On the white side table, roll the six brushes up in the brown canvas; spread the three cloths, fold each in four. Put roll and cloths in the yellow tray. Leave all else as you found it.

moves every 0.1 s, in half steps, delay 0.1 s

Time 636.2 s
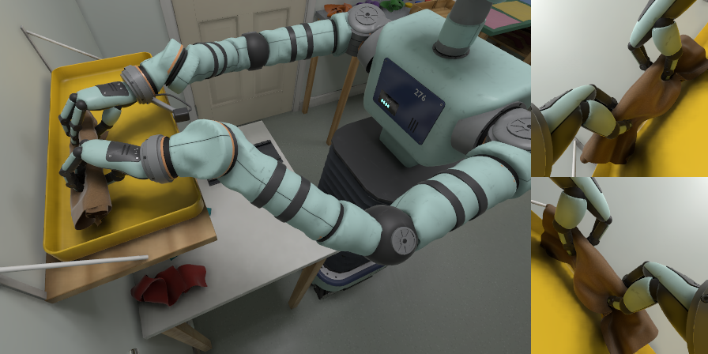C554 R426581326441569458451428451000t514531604i517545606m504540604e496591419 L437580304429569483569572504000t514471603i518458605m504460604e551593292

hold
L504496500
hold
hold
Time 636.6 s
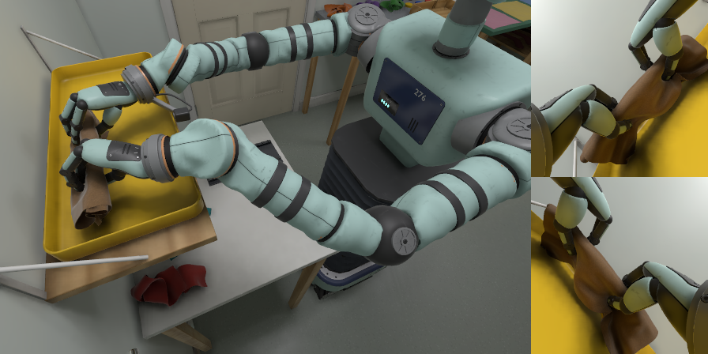C554 R426581326441569458451428451000t514531604i517544606m504540604e496591419 L437580304429569483569572504000t514471603i518458605m504460604e551593292

hold
hold
hold
hold
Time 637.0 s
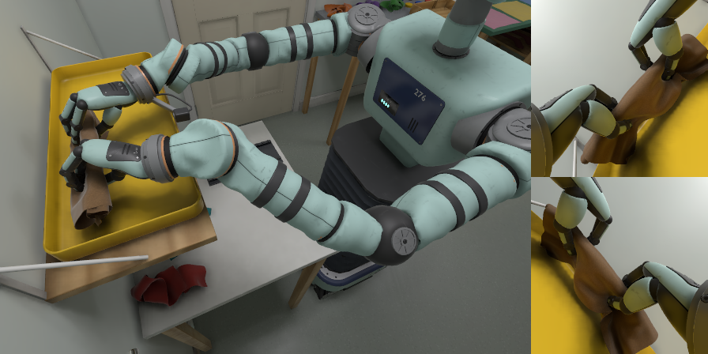C554 R426581326441569458451428451000t514531604i517544606m504540604e496591419 L437580304429569483569572504000t514471603i518458605m504460604e551593292

hold
R504496502
hold
hold
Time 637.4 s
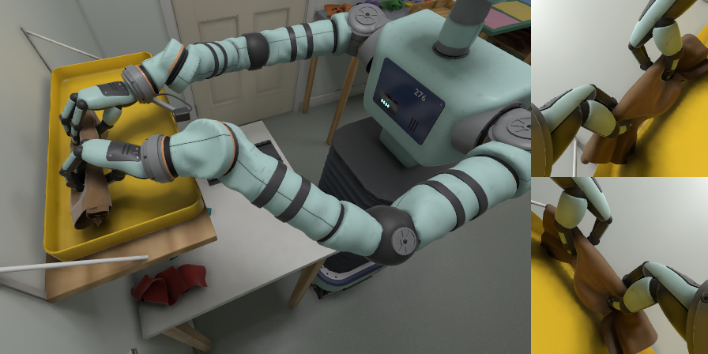C554 R426581326441569458451428451000t514531604i517544606m504540604e496591419 L437580304429569483569572504000t514471603i518458605m504460604e551593292

hold
hold
hold
hold
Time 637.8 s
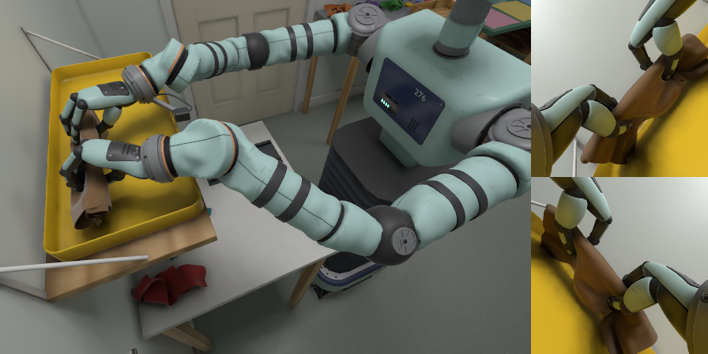C554 R426580326441569458451428451000t514531604i517544606m504540604e496591419 L437580304429569483569572504000t514471603i518458605m504460604e551593292

hold
hold
hold
hold
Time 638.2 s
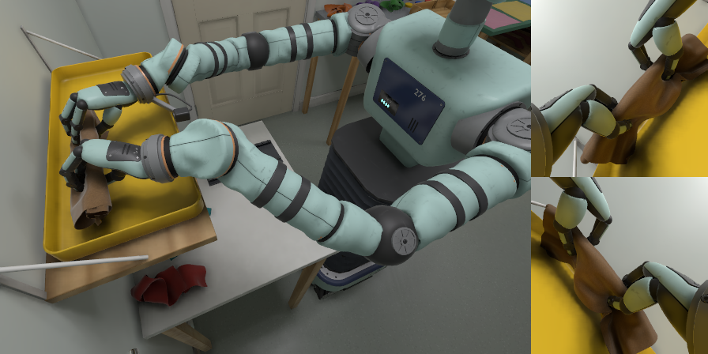C554 R426581326441569458451428451000t514531604i517544606m504540604e496591419 L437580304429569483569572504000t514471603i518458605m504460604e551593292

hold
R507498504501500498500 L508498502501500498500
R513500506503500495500 L513500504502500496500e501494494
R516500508504500493500 L517502506503500495500
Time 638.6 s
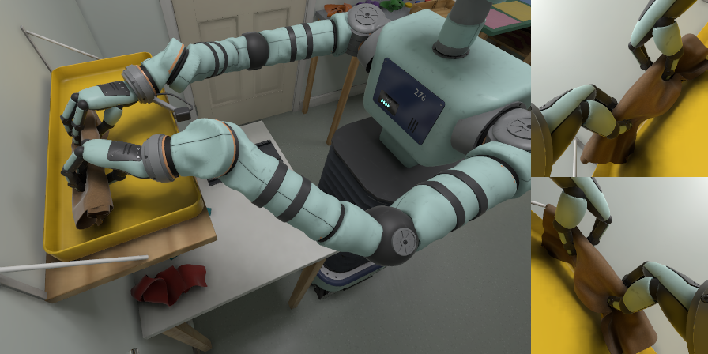C554 R427581327441570459450429451000t514531604i517544606m504540604e496591419 L438581304430570483570571505000t514471603i518458605m504460604e551594291

R520500510504500493500 L521502508502502492500
R520502510504500493500 L521502508503502490500
R520502510504500493500 L521502508504500493500
R517500506503500495500 L517502506503500495500
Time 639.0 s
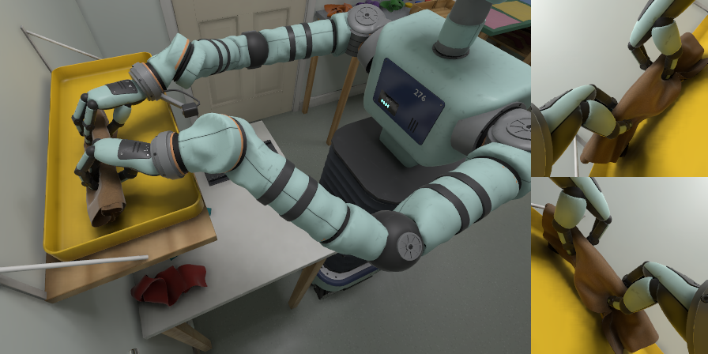C554 R431582328445574461446433449000t514531604i517544606m504540604e495591421 L441582306434574485574567506000t515471603i518458605m504460604e552594289

R513500504503500495500 L513500504503500495500
hold
hold
hold
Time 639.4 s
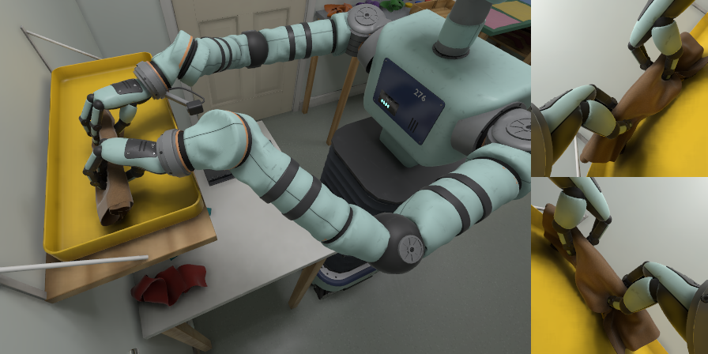C554 R432583329448576462444435448000t514531604i517544606m504540604e495591422 L443583306436576486576565507000t515471603i518458605m504460604e552594289

hold
hold
hold
hold
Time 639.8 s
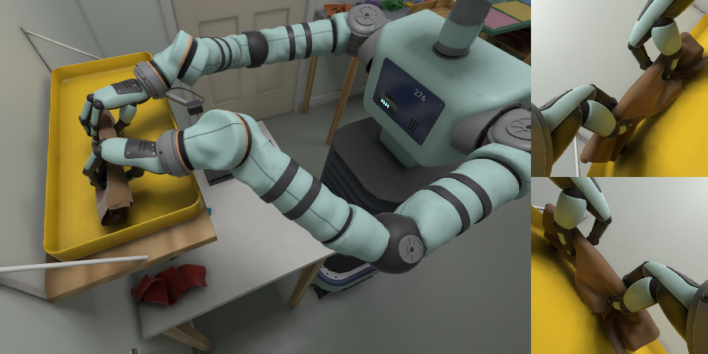C554 R432583329448576462444435448000t514531604i517544606m504540604e495591422 L443583306436576486576565507000t515471603i518458605m504460604e552594289

hold
hold
R504496502
hold
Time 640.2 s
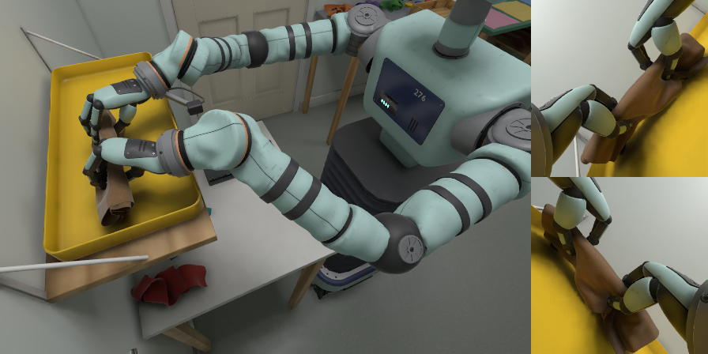C554 R432583329448576462444435448000t514530604i517544606m504540604e495591422 L443583306436576486576565507000t515471603i518458605m504460604e552594289

hold
hold
hold
hold
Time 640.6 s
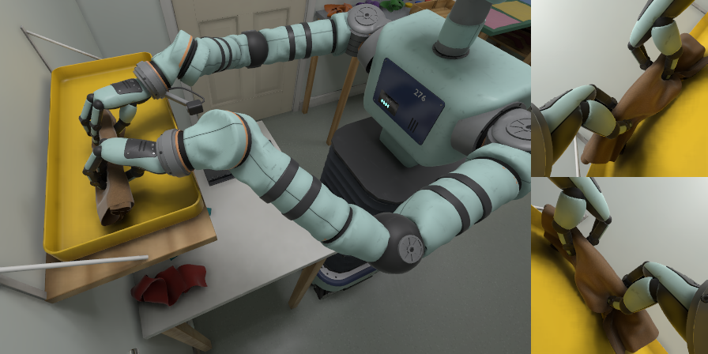C554 R432583329448576462444435448000t514531604i517544606m504540604e495591422 L443583306436576486576565507000t515471603i518458605m504460604e552594289

hold
hold
hold
hold
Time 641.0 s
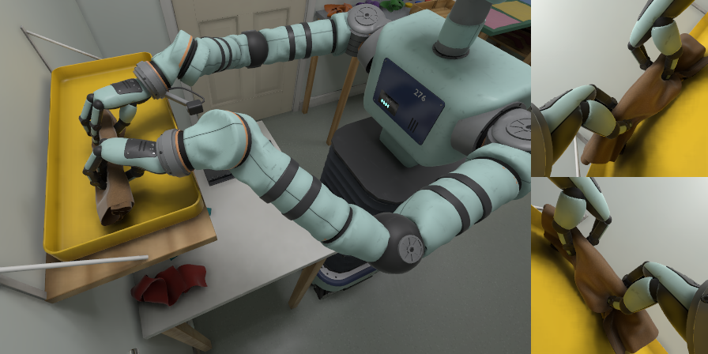C554 R432583329448576462444435448000t514531604i517544606m504540604e495591422 L443583306436576486576565507000t515471603i518458605m504460604e552594289

hold
hold
hold
hold
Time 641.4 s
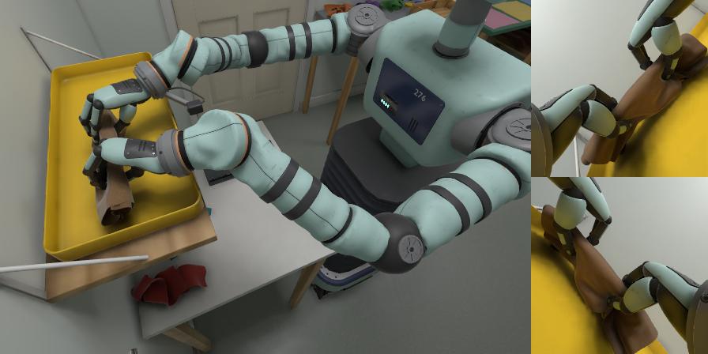C554 R432583329448576462444435448000t514531604i517544606m504540604e495591422 L443583306436576486576565507000t515471603i518458605m504460604e552594289

hold
hold
hold
hold
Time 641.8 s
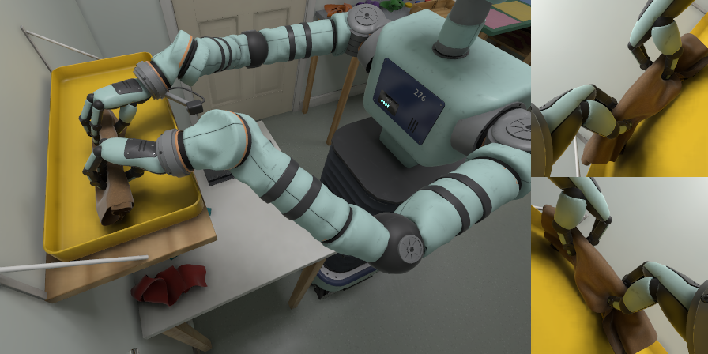C554 R432583329448576462444435448000t514531604i517544606m504540604e495591422 L443583306436576486576565507000t515471603i518458605m504460604e552594289

hold
hold
hold
hold
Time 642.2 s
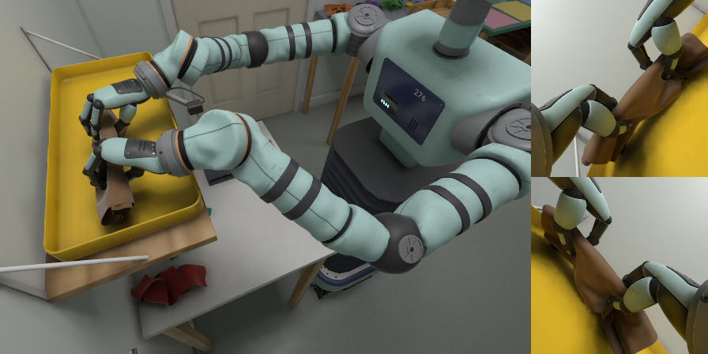C554 R432583329448576462444435448000t514531603i517544606m504540604e495591422 L443583306436576486576565507000t515471603i518458605m504460604e552594289

hold
hold
hold
hold
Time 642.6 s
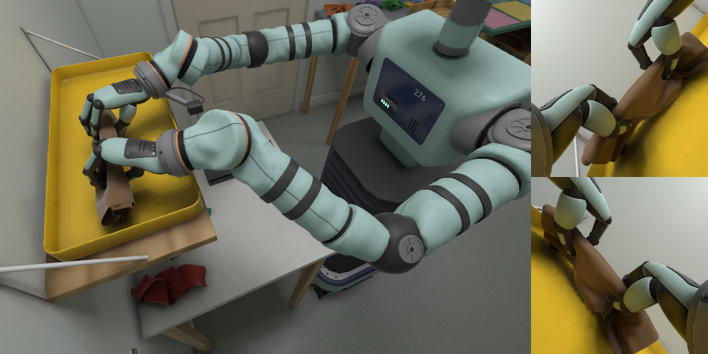C554 R432583329448576462444435448000t514531603i517544606m504540604e495591422 L443583306436576486576565507000t515471603i518458605m504460604e552594289

hold
hold
hold
hold
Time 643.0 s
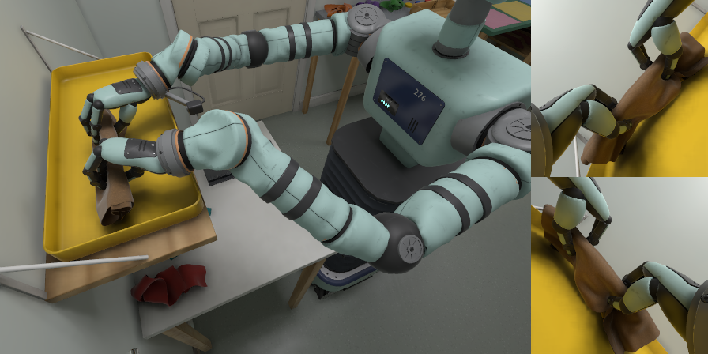C554 R432583329448576462444435448000t514531603i517544606m504540604e495591422 L443583306436576486576565507000t515471603i518458605m504460604e552594289

hold
hold
hold
hold
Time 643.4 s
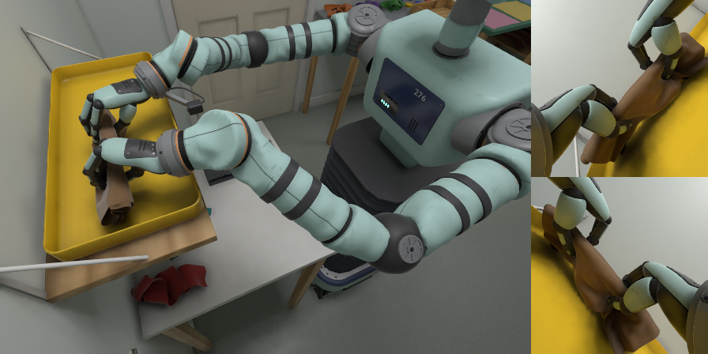C554 R432583329448576462444435448000t514531603i517544606m504540604e495591422 L443583306436576486576565507000t515471603i518458605m504460604e552594289

hold
hold
hold
hold
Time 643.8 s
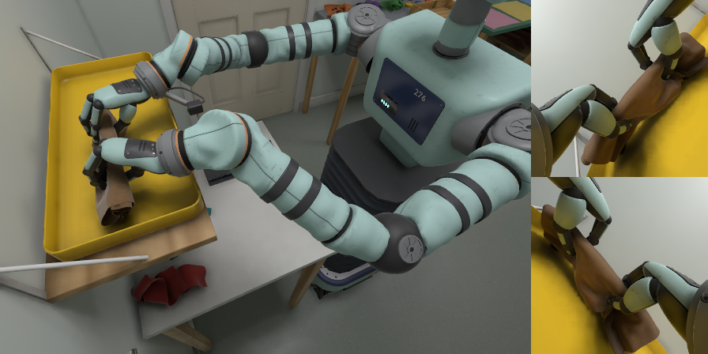C554 R432583329448576462444435449000t514531603i517544606m504540604e495591422 L443583306436576486576565507000t515471603i518458605m504460604e552594289

hold
hold
hold
hold
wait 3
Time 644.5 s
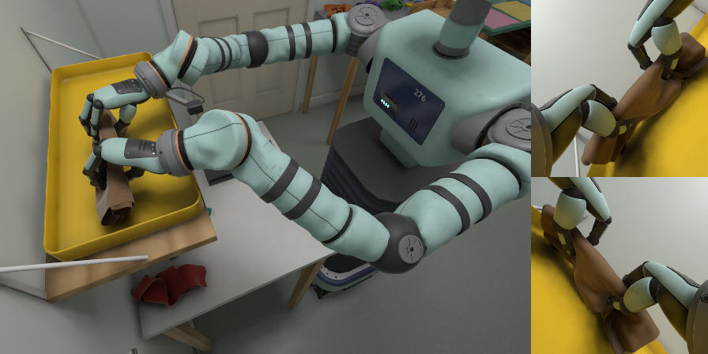C554 R432583329448576462444435449000t514531603i517544606m504540604e495591422 L443583306436576486576565507000t515471603i518458605m504460604e552594289

hold
hold
hold
hold
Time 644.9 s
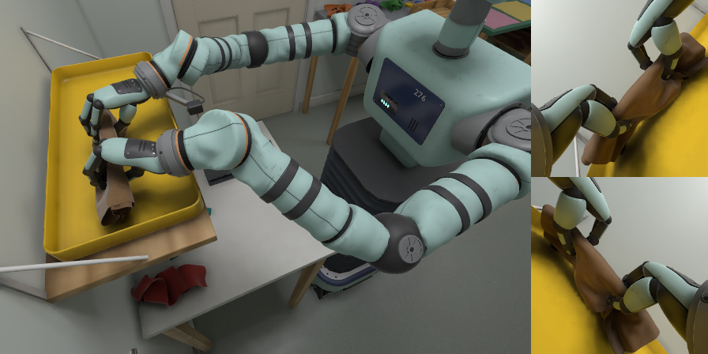C554 R432583329448576462444435449000t514531603i517544606m504540604e495591422 L443583306436576486576565507000t515471603i518458605m504460604e552594289

hold
hold
hold
hold
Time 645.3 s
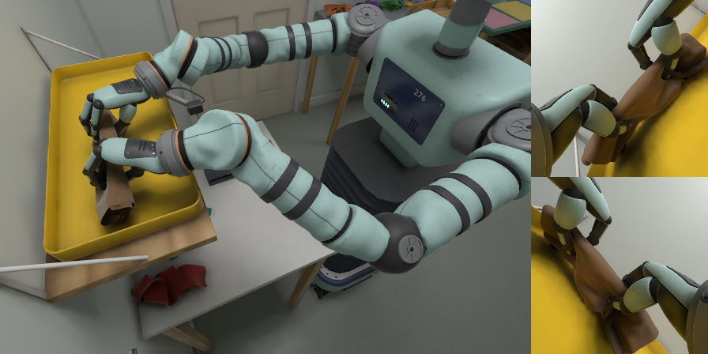C554 R432583329448576462444435448000t514531603i517544606m504540604e495591422 L443583306436576486576565507000t515471603i518458605m504460604e552594289

hold
hold
hold
hold
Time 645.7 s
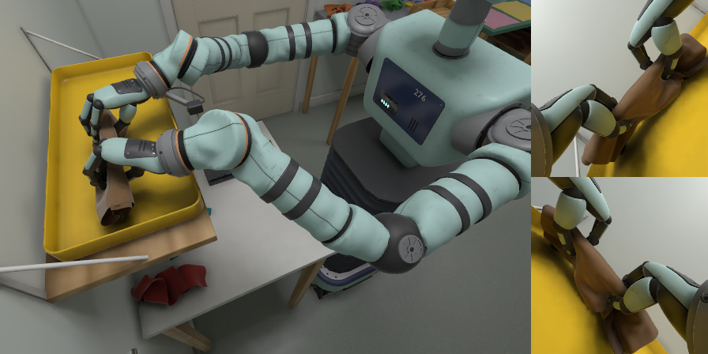C554 R432583329448576462444435448000t514531603i517544606m504540604e495591422 L443583306436576486576565507000t515471603i518458605m504460604e552594289

hold
hold
hold
hold
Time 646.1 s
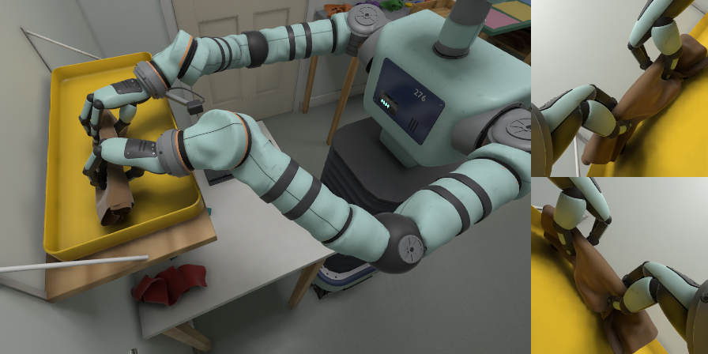C554 R432583329448576462444435448000t514531603i517544606m504540604e495591422 L443583306436576486576565507000t515471603i518458605m504460604e552594289

hold
hold
hold
hold
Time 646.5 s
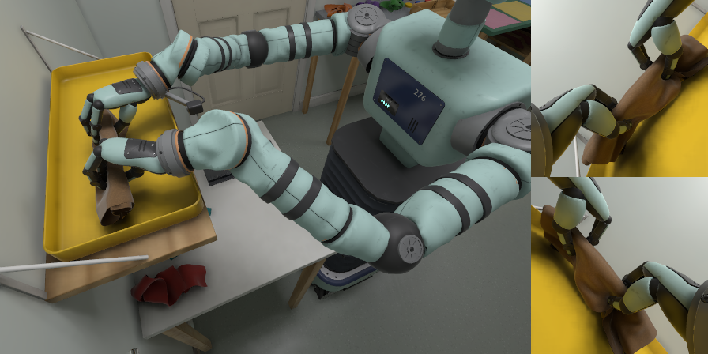C554 R432583329448576462444435448000t514531603i517544606m504540604e495591422 L443583306436576486576565507000t515471603i518458605m504460604e552594289

hold
hold
hold
hold
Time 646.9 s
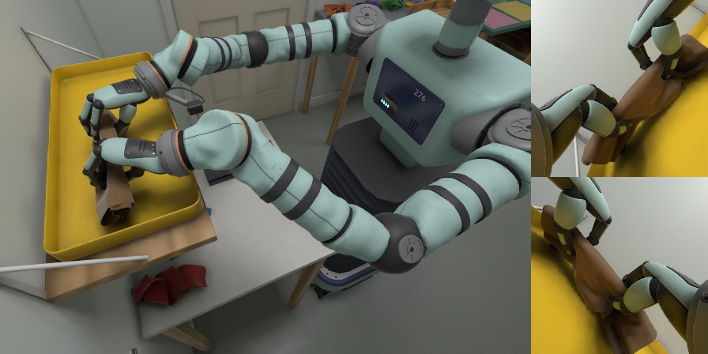C554 R432583329448576462444435448000t514531603i517544606m504540604e495591422 L443583306436576486576565507000t515471603i518458605m504460604e552594289

hold
hold
hold
hold
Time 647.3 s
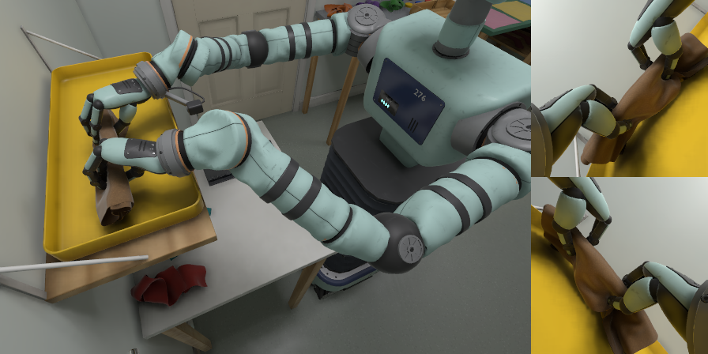C554 R432583329448576462444435448000t514531603i517544606m504540604e495591422 L443583306436576486576565507000t515471603i518458605m504460604e552594289

hold
hold
hold
hold
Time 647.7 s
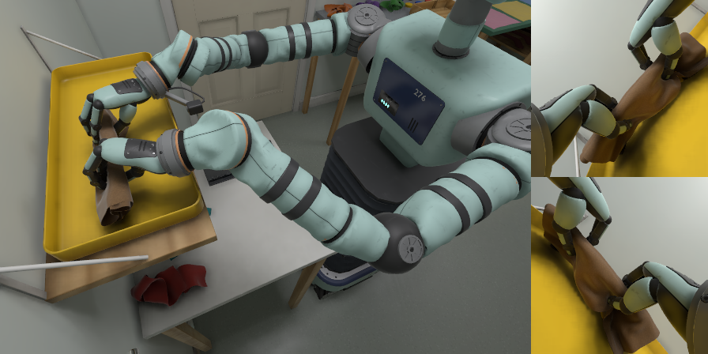C554 R432583329448576462444435448000t514531603i517544606m504540604e495591422 L443583306436576486576565507000t515471603i518458605m504460604e552594289

hold
hold
hold
hold
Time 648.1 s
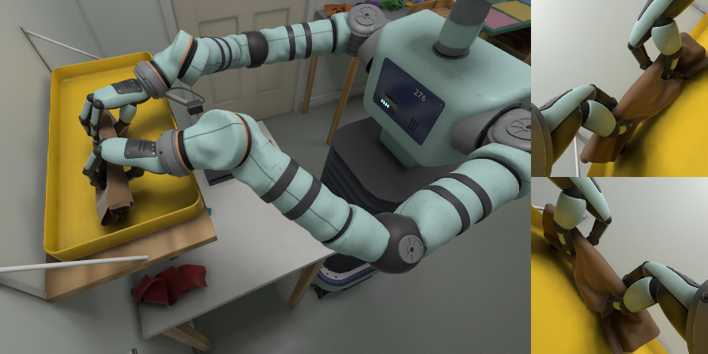C554 R432583329448576462444435449000t514531603i517544606m504540604e495591422 L443583306436576486576565507000t515471603i518458605m504460604e552594289

hold
hold
hold
hold
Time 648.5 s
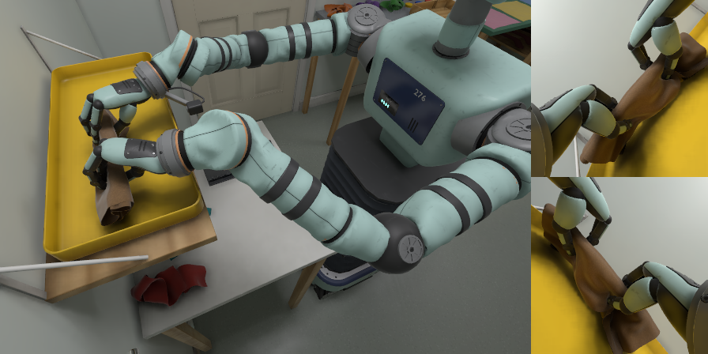C554 R432583329448576462444435449000t514531603i517544606m504540604e495591422 L443583306436576486576565507000t515471603i518458605m504460604e552594289

hold
hold
hold
hold
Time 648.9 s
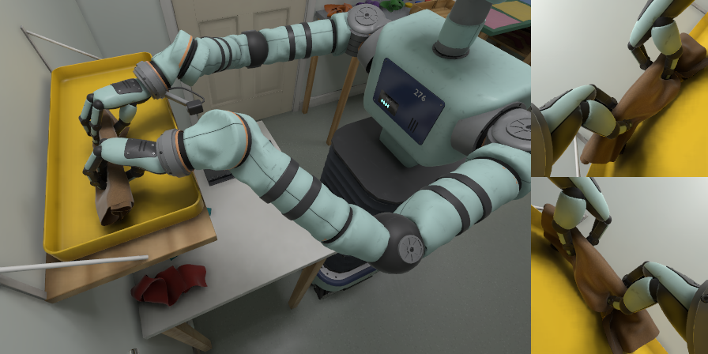C554 R432583329448576462444435449000t514531603i517544606m504540604e495591422 L443583306436576486576565507000t515471603i518458605m504460604e552594289

hold
hold
hold
hold
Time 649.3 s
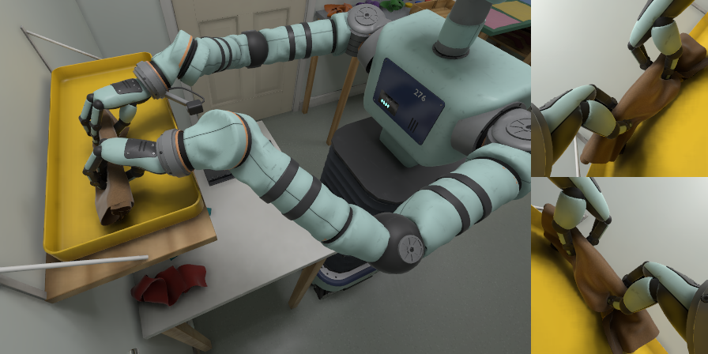C554 R432583329448576462444435449000t514531603i517544606m504540604e495591422 L443583306436576486576565507000t515471603i518458605m504460604e552594289

hold
hold
hold
hold
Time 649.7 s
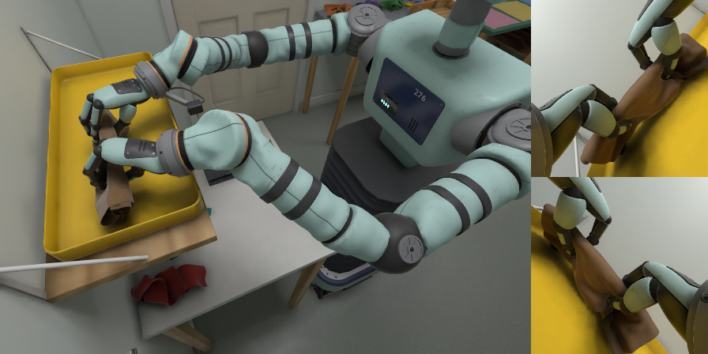C554 R432583329448576462444435449000t514531603i517544606m504540604e495591422 L443583306436576486576565507000t515471603i518458605m504460604e552594289

hold
hold
hold
hold
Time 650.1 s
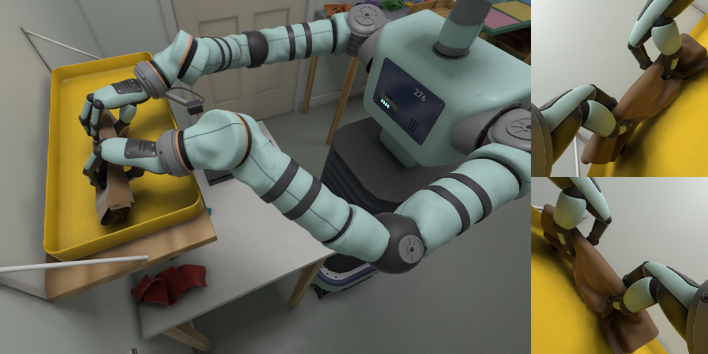C554 R432583329448576462444435449000t514531603i517544606m504540604e495591422 L443583306436576486576565507000t515471603i518458605m504460604e552594289

hold
hold
hold
hold
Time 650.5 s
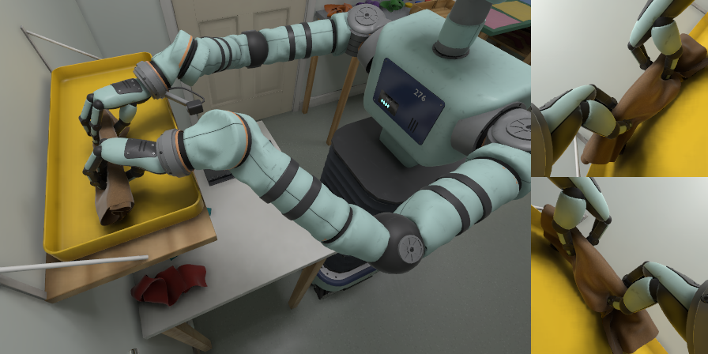C554 R432583329448576462444435449000t514531603i517544606m504540604e495591422 L443583306436576486576565507000t515471603i518458605m504460604e552594289

hold
hold
hold
hold
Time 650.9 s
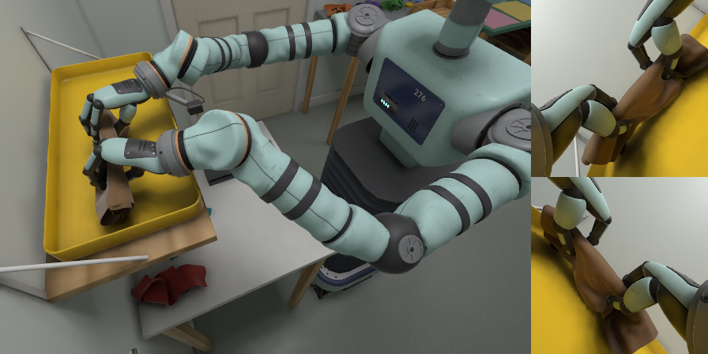C554 R432583329448576462444435448000t514531603i517544606m504540604e495591422 L443583306436576486576565507000t515471603i518458605m504460604e552594289

hold
hold
hold
hold
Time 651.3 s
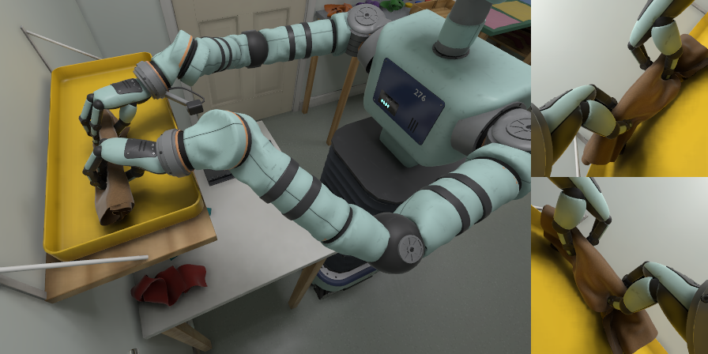C554 R432583329448576462444435448000t514531603i517544606m504540604e495591422 L443583306436576486576565507000t515471603i518458605m504460604e552594289

hold
hold
hold
hold
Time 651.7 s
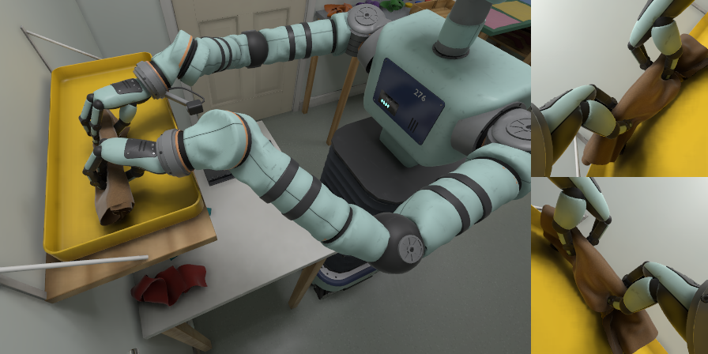C554 R432583329448576462444435448000t514531603i517544606m504540604e495591422 L443583306436576486576565507000t515471603i518458605m504460604e552594289

hold
R505492503501500498500 L505492503502502496500
R507488504503500495500 L507488504504502493500
R507482504504498491500 L508482502503500490500
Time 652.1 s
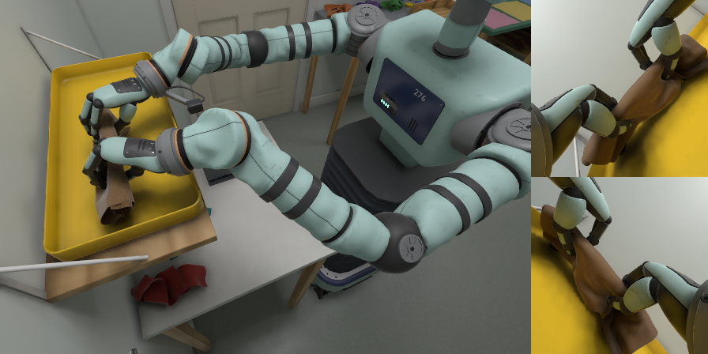C554 R433582329449577462443436448000t514531603i517544606m504540604e495591422 L443582307438577487577563508000t515471603i518458605m504460604e552594289

R509478504506500487500 L510478503504500488500
R511478505507500486500 L510478503507500486500
R511476505507500486500 L510474503508500484500
R509474504507500486500 L512474504505500485500
